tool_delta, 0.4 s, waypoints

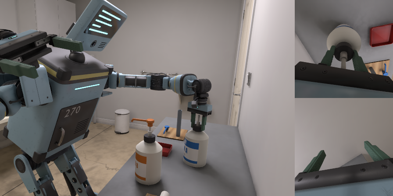R -175 14 402, 92 12 -38, -40 39 -83, 110. L 270 350 984, 1 100 1, -70 0 71, 47. Base. Camera 1329, 1 21 98, 100 -4 0

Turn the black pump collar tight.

R500500501 L500500503500500560488 B500500500
